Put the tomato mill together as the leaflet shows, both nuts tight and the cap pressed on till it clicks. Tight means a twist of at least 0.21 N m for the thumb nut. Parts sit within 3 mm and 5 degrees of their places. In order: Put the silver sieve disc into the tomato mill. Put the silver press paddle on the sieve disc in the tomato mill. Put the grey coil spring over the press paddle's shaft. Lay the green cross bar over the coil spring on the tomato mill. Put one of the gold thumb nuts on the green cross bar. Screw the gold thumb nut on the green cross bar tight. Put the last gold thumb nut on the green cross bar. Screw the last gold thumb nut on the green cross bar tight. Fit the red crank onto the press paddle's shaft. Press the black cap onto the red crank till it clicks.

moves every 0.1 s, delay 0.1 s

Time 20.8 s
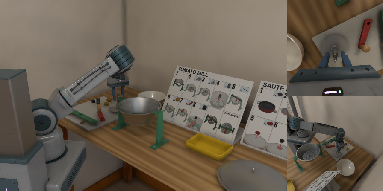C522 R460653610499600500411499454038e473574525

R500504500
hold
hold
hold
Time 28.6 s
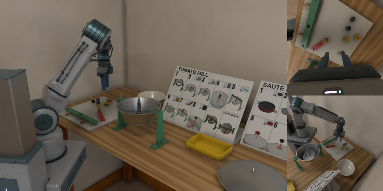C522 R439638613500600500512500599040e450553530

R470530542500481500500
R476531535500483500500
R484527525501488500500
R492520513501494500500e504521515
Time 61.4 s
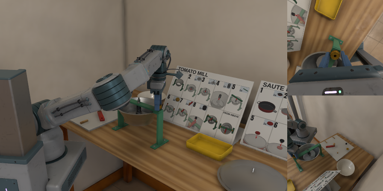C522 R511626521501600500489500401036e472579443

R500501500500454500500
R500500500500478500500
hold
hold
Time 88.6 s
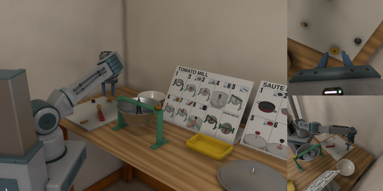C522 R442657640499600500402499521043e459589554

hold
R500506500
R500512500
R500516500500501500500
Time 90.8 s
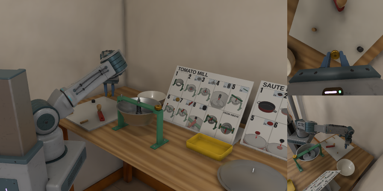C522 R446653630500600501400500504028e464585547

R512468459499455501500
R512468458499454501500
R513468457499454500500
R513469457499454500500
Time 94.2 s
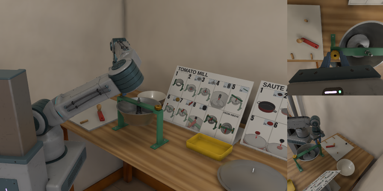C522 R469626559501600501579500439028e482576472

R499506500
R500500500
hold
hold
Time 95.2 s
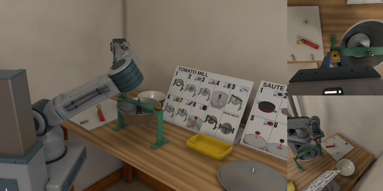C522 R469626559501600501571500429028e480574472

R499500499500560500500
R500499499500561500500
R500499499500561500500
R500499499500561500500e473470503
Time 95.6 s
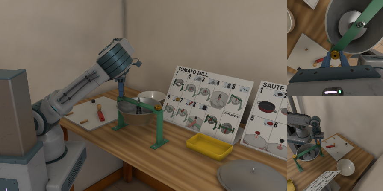C522 R469626560501600500490500400028e471561472

R500499499500561500500
R500499498500561500500
R500499498500561500500
R500499498500561500500
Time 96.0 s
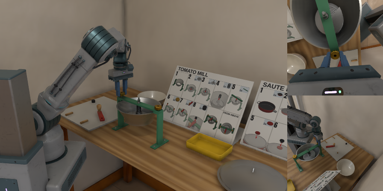C522 R469626560500600500416500445028e459548474

R500498498500561500500
R500498498500561500500
R499498498500561500500
R499498498500561500500
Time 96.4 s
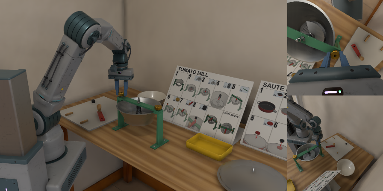C522 R469627560500600501405500531028e444538481

R499498498500560500500
R499498498500560500500
R499498498500561500500
R499498498500561501500
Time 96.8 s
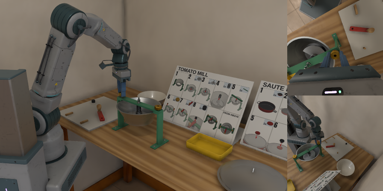C522 R469627560501600501464499593028e433532487

R499498498500561501500
R499498498500561500500
R499498498500561500500
R499498498500561500500
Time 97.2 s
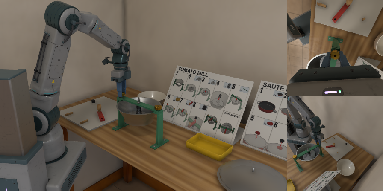C522 R469627560501600501551499586028e427530492

R499498498500557500500e497498500
R499498499500536500500
hold
R499498499500502500500
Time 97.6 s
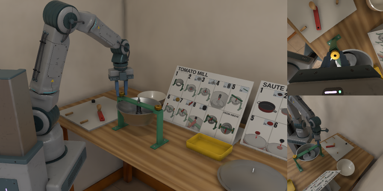C522 R469627560501600500596499529028e426530493

hold
R500499500
hold
hold
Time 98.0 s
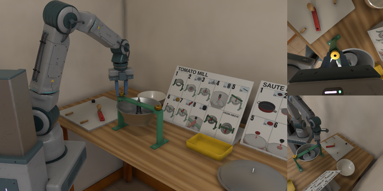C522 R469627560501600500596499526028e426530493

hold
R500500500500500500500
hold
hold
hold
R500500500500500500514
R500500500500500500509
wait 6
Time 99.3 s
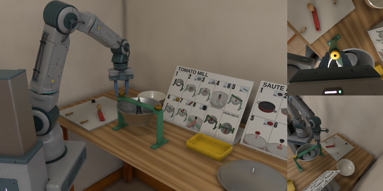C522 R469627560501600500596499526037e427530493

hold
R500499500500484500500
R499498499500460500500
R499499499500445500500
R500500499500440500500e511503490
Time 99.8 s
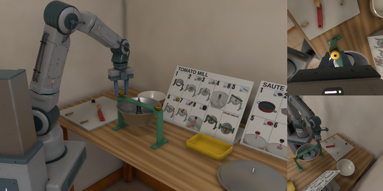C522 R469627560501600500586499551037e428530491

R500500500500439500500
R500500500500439500500
R500500499499440500500
R500500500499440500500
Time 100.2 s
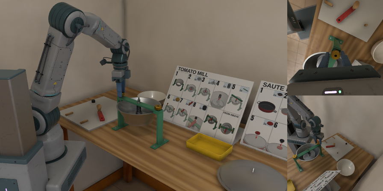C522 R469626559501600501514499599037e434532486

R500500500500440500500
R500501500500440500500
R500501500499439500500
R500500501499439500500
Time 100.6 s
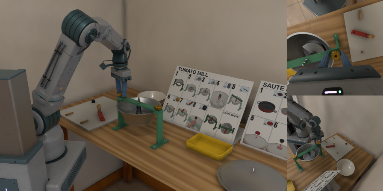C522 R469626559501600501424500565037e450541477

R500500500500440500500
R500501499500440500500
R500501500499440500500e533531492
R500501501499440500500
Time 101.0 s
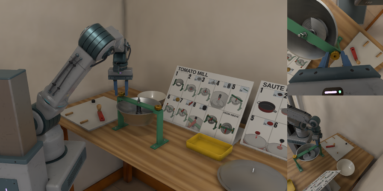C522 R469626559501600501402501482037e464553472

R500500501500440500500
R499500500500439500500e527532498
R499501500499439500500
R500501501499440500500
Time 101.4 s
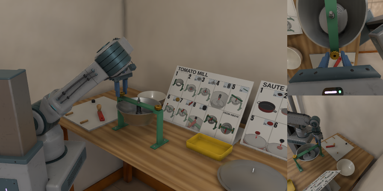C522 R469626559501600501443501418037e473563471

R499500501500440500500e521532503
R499500500500440500500
R500501500500439500500e510519503
R500500500500439500500e503506501
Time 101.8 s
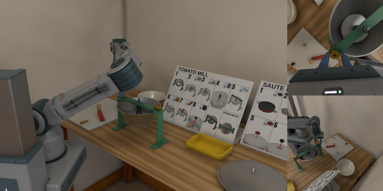C522 R469626559501600501528500404037e482576472

R500499500500455500500e498497499
R500500500500479500500
hold
R500500500
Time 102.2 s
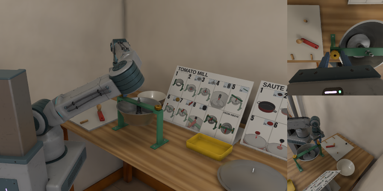C522 R469626559501600501579500439037e482577472

R500500500500501500463
R500500500
hold
hold
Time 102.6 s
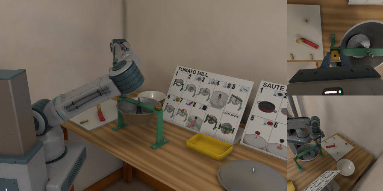C522 R469626559501600501579500439029e482577472

hold
R500500500500515500500
R500500500500539500500
R500500500500555500500
R500500499500560500500e479468498
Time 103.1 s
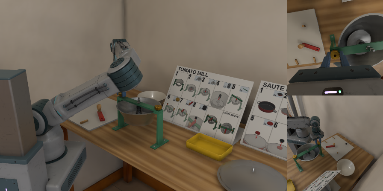C522 R469627559501600501561500421029e480573472

R501499499500561500500
R501499499500561500500
R501499498500561500500e473469503
R501499498500561500500
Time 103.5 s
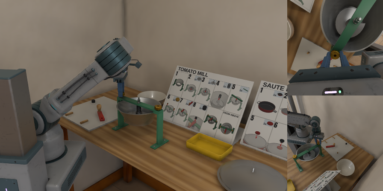C522 R469627560500600501477501403029e470559472

R501499498499561500500
R500499497499561500500
R500499497499561499500
R500498497499560500500
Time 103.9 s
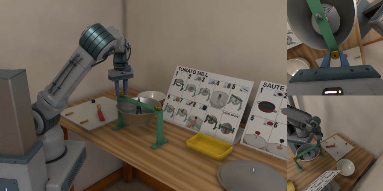C522 R469627560500600501405501468028e453543476

R499498497499560500500
R499498497499561500500
R499498497499561500500
R499498497500561501500
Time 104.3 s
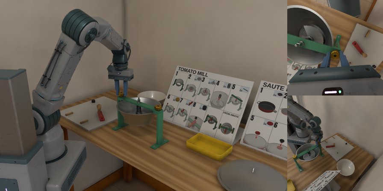C522 R469627560501600501410500544028e443536482

R499498497500560501500
R499498497500560501500
R499498498500561501500
R499498498500561501500
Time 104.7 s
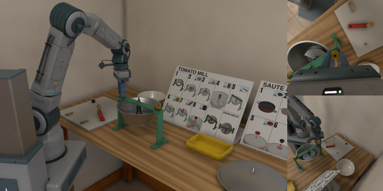C522 R469627560501600501477499597028e432531488

R499498498500560501500
R499498498500560500500
R499498498500561500500
R499498498500561500500e495499501
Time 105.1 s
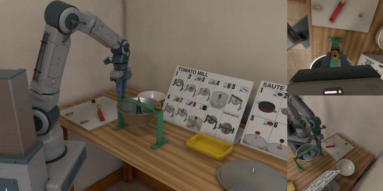C522 R469627560501600501562499579028e427530492

R499498498500545500500
R499498498500521500500
R499498499500505500500
hold
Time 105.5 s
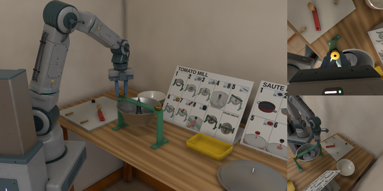C522 R469627560501600501596499527028e426530493

R499498499500499500515
R499498499500499500509
hold
hold
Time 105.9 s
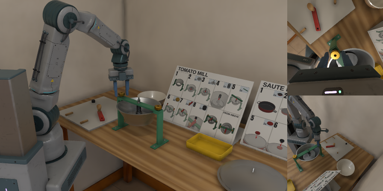C522 R469627559501600501596499527037e426529493

R500500500
R500500499500484500500
R500500500500461500500
R500500500500445500500
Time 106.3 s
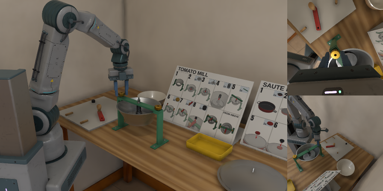C522 R469627559501600501591499542037e427530492

R500500500500440500500
R500500500500439500500
R500500500499439500500
R500500500499440500500
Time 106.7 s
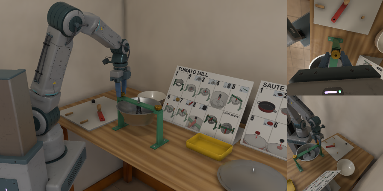C522 R469627559500600501525499597037e435533486

R500501500500440500500
R500501500500440500500
R500500500500439500500
R500500500499439500500
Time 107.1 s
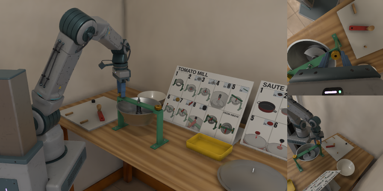C522 R469627559500600501450500587037e444537480

R500501500499440500500
R500501500500440500500
R500500500500440500500
R500500500499440500500e532531492
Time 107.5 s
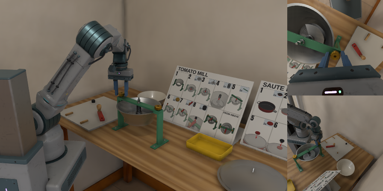C522 R469627559500600500401500515037e458547474

R500501501499440500500
R500501501500440500500
R499500500500439500500e526532498
R499500500499439500500
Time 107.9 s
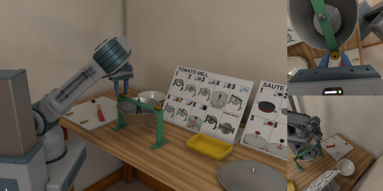C522 R469627559501600501426501433037e471560471

R500501500499440500500e522532503
R500501501500440500500
R500501500500439500500
R500500500500439500500e509516503
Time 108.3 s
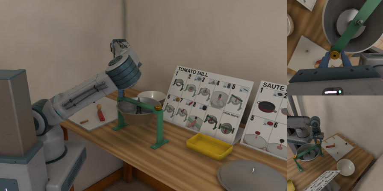C522 R469627559501600500506500400037e480574472

R499500500500440500500e502503501
R499500500500455500500e499497500
R500500500500479500500
hold
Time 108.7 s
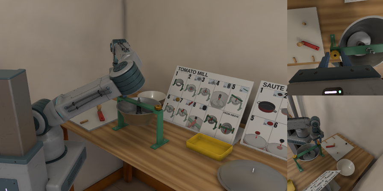C522 R469627559501600501577500436037e483578472

R500500500500500500500
R500500500500500500463
hold
hold
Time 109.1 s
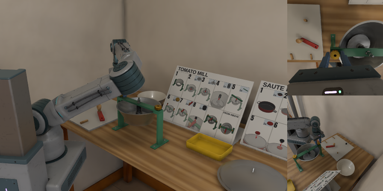C522 R469627559501600501580500439029e483578472

hold
hold
R500500500500516500500
R500500500500540500500
R500500500500556500500e482472497
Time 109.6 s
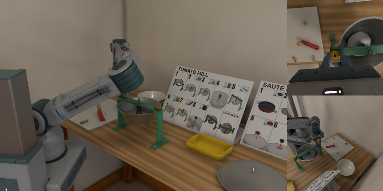C522 R469627559501600501569500427029e482576472

R500499500500560500500
R501499499500560500500
R501499499500561500500e476468500
R501499498500561500500
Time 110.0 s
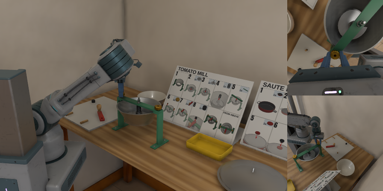C522 R469627560500600501488501401029e473564471

R501499498500561499500
R501499498500561499500
R500499497499561500500
R500499497499561500500e468473511
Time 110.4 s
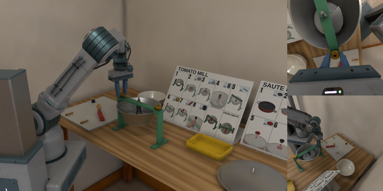C522 R469627560500600501415501447029e461550474

R500498497499561500500
R500498497499561500500
R499498497499560500500
R499498497500560500500
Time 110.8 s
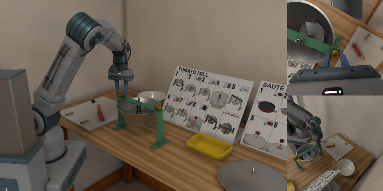C522 R469627560501600501406500533029e448539479

R499498497500561500500
R498498497499561501500
R498498497499561501500
R498498497500560501500
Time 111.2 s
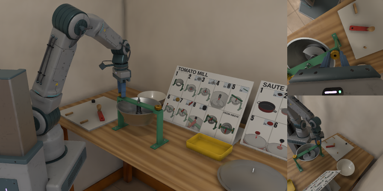C522 R469628560501600501467500594029e435533486

R498498497500560500500
R498498498500561500500
R498498498500561501500
R498498498500561501500
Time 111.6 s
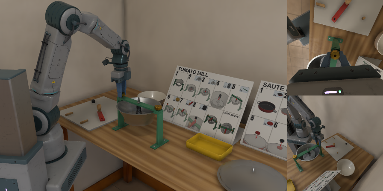C522 R469628560501600500553499585029e429530491

R498498499500560500500e494498502
R499498499500545500500
R499498499500521500500
R499498499500505500500
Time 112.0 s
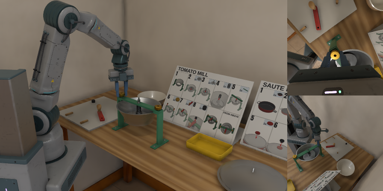C522 R469628560501600501596499528029e427530493

hold
R499498499500500500514
R499498499500499500508
hold
